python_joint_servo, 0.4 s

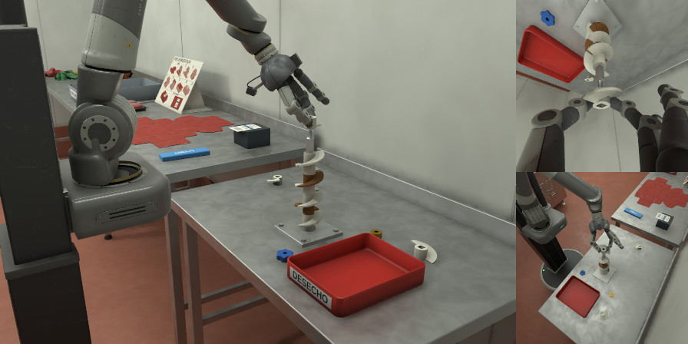R joints 22 10 44 119 -69 57 0, 585 35 335, 44 -37 -82, 73 67 8, 25, tips 0 -27 176, 30 102 173, 0 22 178, -30 104 173. Torso joints 741. Camera -141 -956 610, 47 82 -33, 86 -50 -1
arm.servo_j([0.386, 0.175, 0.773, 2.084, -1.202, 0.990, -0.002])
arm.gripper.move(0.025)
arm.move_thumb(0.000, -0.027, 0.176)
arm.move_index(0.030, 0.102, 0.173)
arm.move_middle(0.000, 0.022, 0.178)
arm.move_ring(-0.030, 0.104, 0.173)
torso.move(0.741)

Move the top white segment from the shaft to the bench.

arm.servo_j([0.389, 0.161, 0.776, 2.073, -1.180, 1.003, -0.034])
arm.gripper.move(0.011)
arm.move_thumb(0.000, -0.012, 0.170)
arm.move_index(0.030, 0.095, 0.176)
arm.move_middle(0.000, -0.002, 0.169)
arm.move_ring(-0.030, 0.108, 0.170)
